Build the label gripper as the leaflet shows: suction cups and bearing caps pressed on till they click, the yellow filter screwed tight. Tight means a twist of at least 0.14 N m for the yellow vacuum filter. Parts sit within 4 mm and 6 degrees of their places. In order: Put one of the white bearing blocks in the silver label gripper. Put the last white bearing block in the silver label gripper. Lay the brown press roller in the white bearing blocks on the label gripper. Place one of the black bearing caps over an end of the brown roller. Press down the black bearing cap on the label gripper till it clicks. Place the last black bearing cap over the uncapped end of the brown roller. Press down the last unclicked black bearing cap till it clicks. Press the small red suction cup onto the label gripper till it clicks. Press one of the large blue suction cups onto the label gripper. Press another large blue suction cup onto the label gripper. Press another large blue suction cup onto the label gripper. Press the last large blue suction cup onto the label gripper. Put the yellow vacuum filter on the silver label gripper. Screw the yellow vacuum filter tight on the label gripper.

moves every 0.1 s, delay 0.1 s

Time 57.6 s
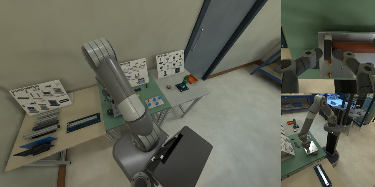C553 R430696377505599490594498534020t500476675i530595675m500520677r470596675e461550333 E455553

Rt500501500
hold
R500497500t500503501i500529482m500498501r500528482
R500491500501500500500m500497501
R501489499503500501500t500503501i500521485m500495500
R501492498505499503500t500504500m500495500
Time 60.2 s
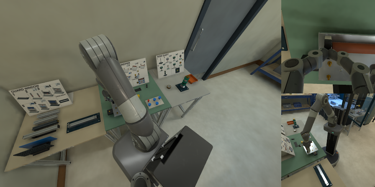C553 R431694376501600500593500536000t500489675i530611668m500507677r470604672e463545328 E455553

Ri500493504r500493504
Rr500494503
R500497499t500513493i500497502m500479489r500497501
R500489500t500502497i500508495m500493495r500509495
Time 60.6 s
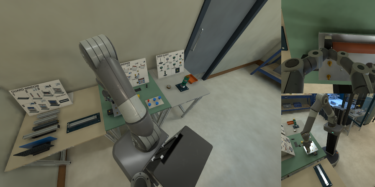C553 R431693376501600500593500536000t500490675i530605672m500507677r470597675e464545328 E455553

R506484505500501500500t500487500i500514490m500512500r500517490
R519488515500503500500t500481501i500516488m500522502r500522486
R532497524500504500500r500518487
R538502530500504501500i500507494m500512501r500512491
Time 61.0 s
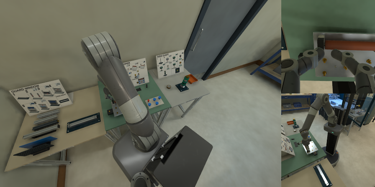C553 R439689382501600500595499533026t500474676i530622660m500524678r470619662e468543328 E455553

R539504531500505501500t500496500i500503497m500504500
R540505531500505500500
R540505530500505499500i500503497m500499500
R540505531500505500500
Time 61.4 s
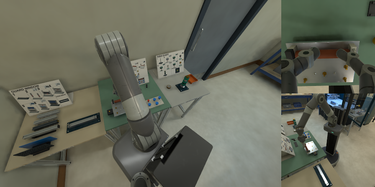C553 R456691396500600500597500526034t500471676i530622660m500528678r470625657e475545336 E455553

R540505531500505500500t500501500e520508520
R540505531501505500500m500499500
R540505531501505500500
R540505530500505500500
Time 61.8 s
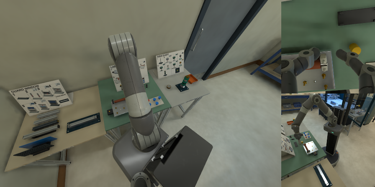C553 R474693410500600500598500518032t500471676i530622659m500526678r470625657e484550345 E455553

R540505530500505500500
R540505531501505500500
R540505531501505500500
R540504531500505500500
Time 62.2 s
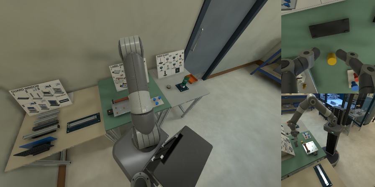C553 R490695421500600500599500512032t500471676i530622659m500526678r470625657e489554351 E455553

R540504531500505499500
R540505531501505499500e521519517
R539505530501505500500
R538504528501504500500
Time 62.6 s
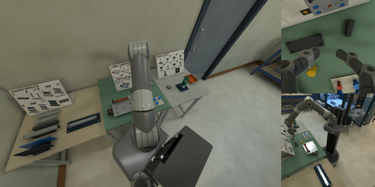C553 R507697435500600499600500504032t500471676i530622659m500526678r470625657e498563360 E455553

R531506524501504500500
R519510515
R509511507
R503506502
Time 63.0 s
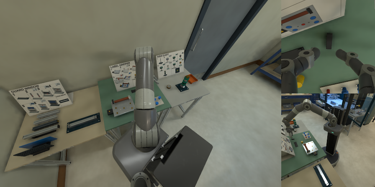C553 R519702444500600500600500499032t500471676i530622659m500526678r470625657e505573366 E455553

hold
hold
hold
R499507500
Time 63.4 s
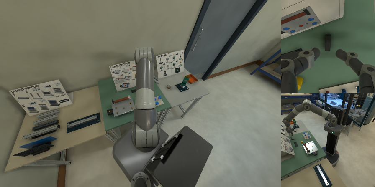C553 R519702444500600500600500499032t500471676i530622659m500526678r470625657e505573366 E455553

R499515500
R500522500
R501523500
R500520500
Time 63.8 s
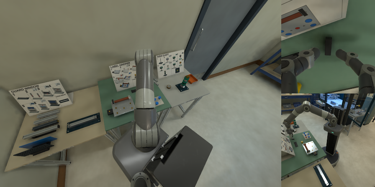C553 R519710444500600500600500499032t500471676i530622659m500526678r470625657e505578369 E455553

R500516500t500504500i500502498m500496500
R500510499t500505500m500495500
R500504500t500505500m500495500
R500501500t500505500i500503497m500495500
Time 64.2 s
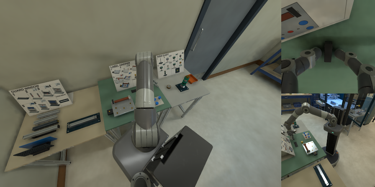C553 R519715444500600500600500499025t500475676i530621660m500523678r470625657e506581370 E455553

R500501500t500505500m500495500
Rt500505500m500495500
Rt500505500m500495500
Rt500505500m500495500
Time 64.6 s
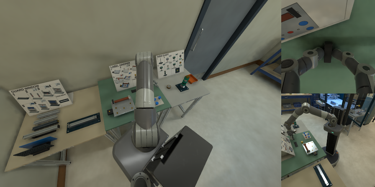C553 R519715444500600500600500499014t500480676i530621661m500517678r470625657e506582370 E455553

Rt500503499m500494498
Rt500508496i500500499m500485493r500496503
Rt500514493i500496503m500477488r500492506
R500499499t500515493i500494505m500477488r500493506
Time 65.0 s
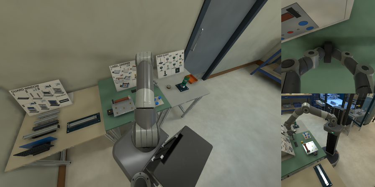C553 R519715444500600500600500499011t500481676i530618663m500515678r470622659e506581370 E455553

R500492500t500515494i500495504m500477490r500492506
R498483498i500496503r500492506
R490478489500498500500r500492506
R481478479499496500500i500497502m500477489r500492505
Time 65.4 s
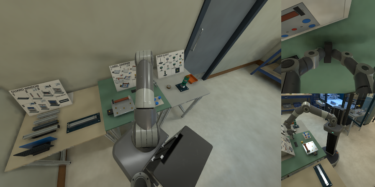C553 R519711443500600500600500500010t500482675i530611668m500515678r470612667e505579369 E455553

R472482471499494500500r500492505
R469486467500493500500
R467488465500493500500i500499501r500493504
R468488465499493500500e487474480
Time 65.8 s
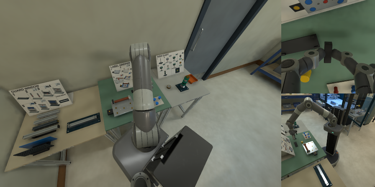C553 R506703430500600501600500509010t500482675i530608670m500515678r470604672e499565361 E455553

R467488465499493500500e488476480
R467488465499493500500e487477479
R468488464499493500500e486479478
R468488465499493500500e487480478
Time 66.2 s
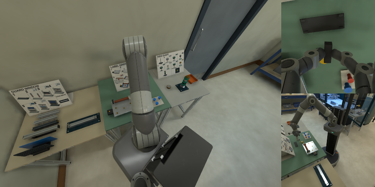C553 R490697413500600501598500521010t500482675i530606672m500515678r470599675e492552349 E455553

R467488465499493500500e487481477
R468488466499493500500e488483477
R470489467499493500500
R473491471499494500500
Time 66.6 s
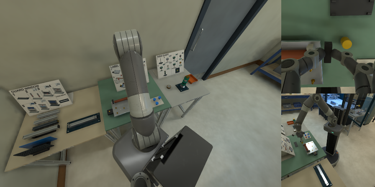C553 R477692399500600501595500530010t500482675i530606672m500515678r470599675e488545341 E455553

R481499480499496500500
R489506489
R496506496500499500500
hold
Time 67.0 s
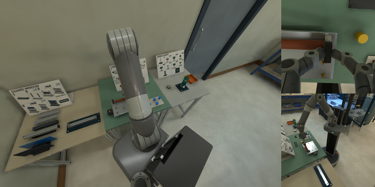C553 R470693391500600500593500536010t500482675i530606672m500515678r470599675e483542336 E455553

hold
R500500500
hold
R500503500499500499500
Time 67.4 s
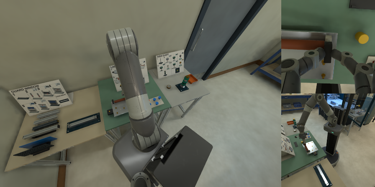C553 R470693391500600500593500536010t500482675i530606672m500515678r470599675e483542336 E455553

R500505500499500498500
R500505500
R500505500
R500505500
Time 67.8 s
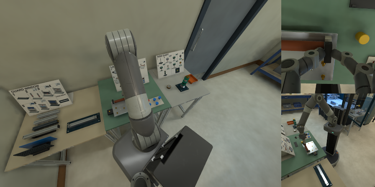C553 R470695391502600499593498536010t500482675i530606672m500515678r470599675e482544338 E455553

R500504500
R500503500
hold
R500500500
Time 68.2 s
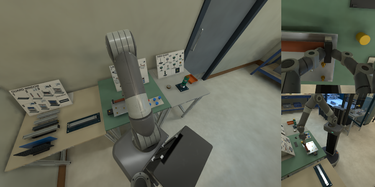C553 R470696392502600499593499536010t500482675i530606672m500515678r470599675e482544339 E455553

hold
hold
hold
hold
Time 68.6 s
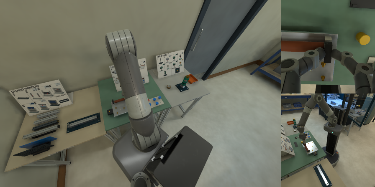C553 R470696392502600499593498536010t500482675i530606672m500515678r470599675e482544338 E455553

hold
Rt500513495m500478490r500499500
Rt500506498m500490496
Rt500499500i500501500m500501500r500501500
Rt500498500m500501500r500501500
Rt500497500m500502500
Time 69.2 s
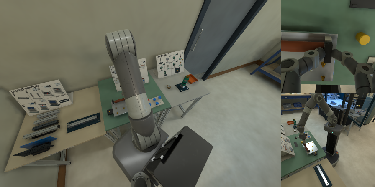C553 R470696392502600499593498536012t500482675i530606672m500517678r470599675e481544338 E455553

Rt500496500i500500501m500502500
Ri500500501
Rt500497500i500499501
Rt500497500
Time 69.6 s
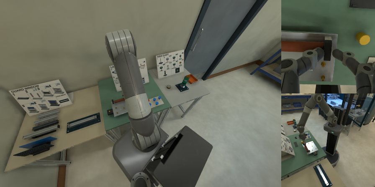C553 R470696392502600499593498536017t500479675i530605672m500519678r470599675e481544338 E455553

hold
Rt500498501
R500496500t500498501
R500492500t500497502i500507495m500498500r500512492
R500491500t500503501i500519485m500495500r500525482
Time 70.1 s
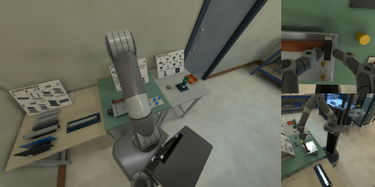C553 R470694391502600499593498536020t500476675i530606672m500520678r470600675e482543337 E455553

R501493500500500502500t500504500m500495500
R501496500t500506500m500495500
Rt500505500m500495500r500505496
Rt500505500m500495500
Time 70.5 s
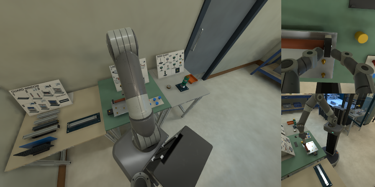C553 R470692391500600500593500536013t500479676i530624658m500515678r470623658e483542336 E455553

Rt500505500m500495500
Rt500505500m500495500
Rt500505500
R500501500t500505500
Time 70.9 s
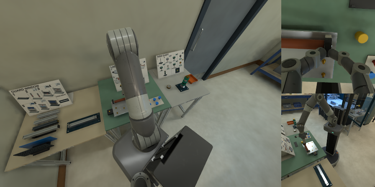C553 R470692391500600499593500536001t500485676i530625657m500509678r470625657e483542336 E455553

R500503500t500505500
R500505500t500504498i500499501m500493497r500499501
R500505500t500503498i500493506m500494497r500494505
R500505500r500493506
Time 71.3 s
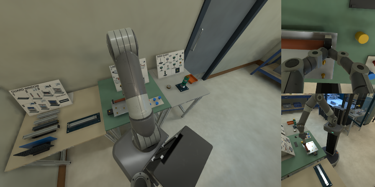C553 R470693392500600500593500536000t500488676i530625657m500508679r470625657e483543337 E455553

R499507500t500503499i500492506r500493506
R499509499i500494505r500494505
R498510499i500494504r500496503
R499500500t500507497m500490497r500499500
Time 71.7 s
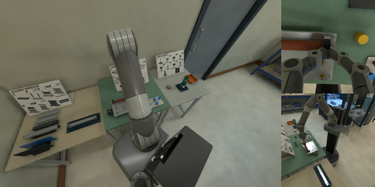C553 R471694392500600500593500536000t500488676i530616664m500507677r470617664e483543338 E455553

Rt500512494i500497502m500481492r500499501
Rt500516492i500492505m500475487r500493504
Ri500492505r500492505
Rt500515493i500492505r500493505
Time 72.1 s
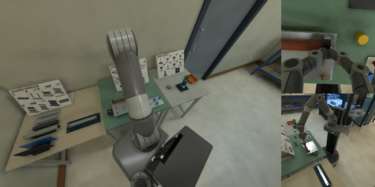C553 R471694392500600500593500536000t500489675i530608669m500506677r470611668e483543337 E455553

Ri500492504m500476488r500492505
R499498499t500513494m500478489r500493504
R499491498t500503497i500505497m500492495r500502498
R504485499501498500500t500487500i500516490m500512500r500514491
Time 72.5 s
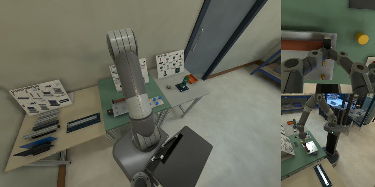C553 R470693391500600499593500536000t500489675i530599674m500506677r470602673e483542336 E455553

R520488498501494500500t500479500i500516490m500524501r500516489
R535496497500490500500t500481501i500516489m500523502r500515489
R543502498499487500500i500511491r500511491
R546506497499486500500i500507494m500505500
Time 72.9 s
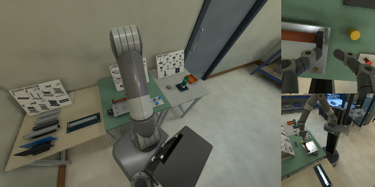C553 R479689391500600501590499544029t500473675i530617663m500525678r470618662e489539334 E455553

R547507496500485500500t500499500
R548507496500485500500i500503497
R547506497500486500500m500499500
R546506497500486500500i500503497
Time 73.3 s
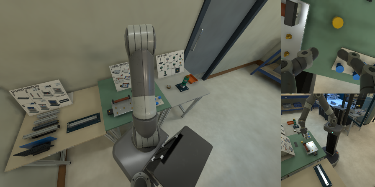C553 R499692389500600500577500563039t500468676i530620661m500530678r470625657e501539336 E455553

R544507496500487500500t500501500i500503497
R538508497500489500500
R523510498500493500500i500503497
R510511499500497499500i500506494
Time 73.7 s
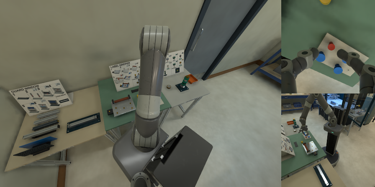C553 R518695388499600500563500578037t500469676i530618662m500529678r470625657e513541338 E455553

R503507500
hold
hold
hold
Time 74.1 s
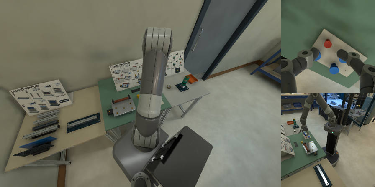C553 R521698388500600500561500579037t500469676i530619662m500529678r470625657e515542340 E455553

R500507500
R500515500
R500521500
R500522500
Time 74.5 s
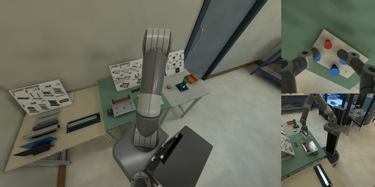C553 R521701388500600500561500579037t500469676i530619662m500529678r470625657e515544342 E455553

R500520500
R500516500t500503500m500496500
R500509500t500511500m500488500
R500504499t500511500m500488500
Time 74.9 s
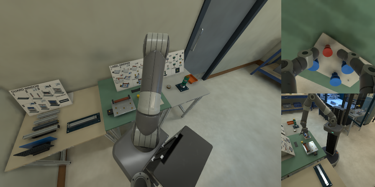C553 R521711387500600500561500579033t500470676i530619662m500527678r470625657e516551349 E455553

R500502499t500501500m500498499
Rt500506498i500504496m500490496r500498502
Rt500514495i500501499m500479491r500495504
R500500500t500522491i500497502m500468485r500492507
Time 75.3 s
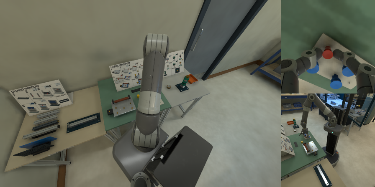C553 R521712387500600500561500579016t500478675i530618663m500517677r470624658e516551349 E455553

Rt500521491i500495504r500492506
Ri500495503m500470485r500492506
Ri500497502r500492506
Rr500492505
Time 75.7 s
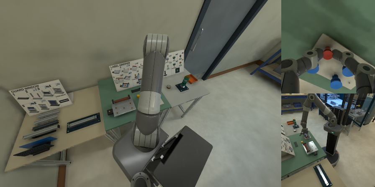C553 R521712387500600500561500579013t500479675i530611669m500516676r470615665e516551349 E455553

R500498500i500501499r500492505
R500490500r500493504
R497482499r500493504
R484479493500503500500e492484484
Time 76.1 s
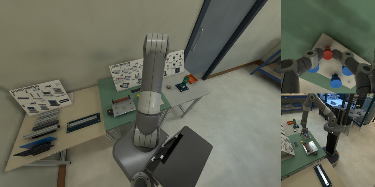C553 R521710387500600500561500579013t500479675i530604673m500516676r470605671e516550348 E455553

R469482487500505500500i500504497r500495503e482484484
R458487483500507500500
R453490481499508500500
R452491480499508500500
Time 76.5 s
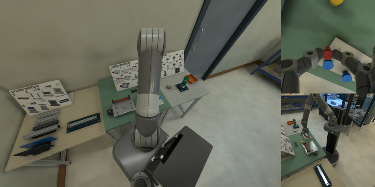C553 R507702382500600500568499573013t500480675i530602674m500516676r470599675e504542340 E455553

R453491481500508500500
R453492481500508500500
R453492480499508501500
R452491480500508501500
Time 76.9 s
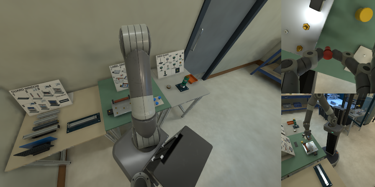C553 R486698373501600500577499564013t500480675i530601674m500516676r470599675e490538332 E455553

R453491480500508500500
R454492481500507500500
R459494483499506500500
R472501489499505501500
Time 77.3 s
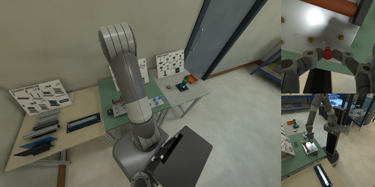C553 R467694366501600501583499556013t500480675i530601674m500516676r470599675e481536325 E455553

R484507494500503501500
R494506498
R498502500
hold
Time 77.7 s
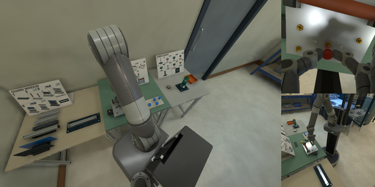C553 R459696362500600500586500551013t500480675i530601674m500516676r470599675e475537323 E455553

R501500500
hold
hold
R500501500
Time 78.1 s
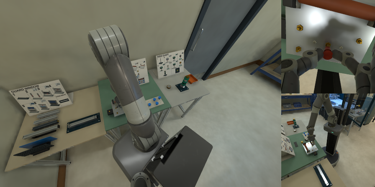C553 R459696362500600500586500551013t500480675i530601674m500516676r470599675e475537324 E455553

R500503500
R501505500501500499500
R501506500
R500505500
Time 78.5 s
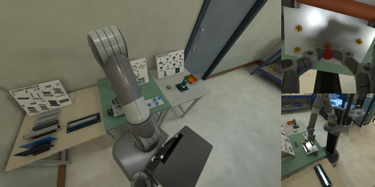C553 R459697362501600501586499552013t500480675i530601674m500516676r470599675e474538324 E455553

R500505501
R500505500
R500505500
R500505500
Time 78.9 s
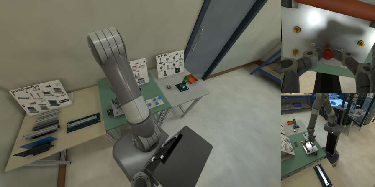C553 R459700362501600501586499551013t500480675i530601674m500516676r470599675e473540326 E455553

R500505500
R501505500
R501504500
R500500500
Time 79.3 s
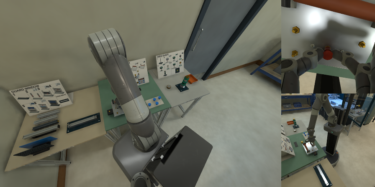C553 R459701363501600501586499551013t500480674i530601674m500516676r470599675e472540328 E455553

hold
hold
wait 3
Rt500517493i500506497m500474488
Rt500507498i500503499m500488496
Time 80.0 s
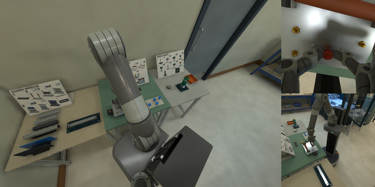C553 R459701362501600501586499551013t500480674i530602674m500516676r470599675e472540327 E455553

R501500500t500499500i500499500m500500501
Rt500498500i500497502m500502500
Rt500498500m500503500
Rt500497499m500504499
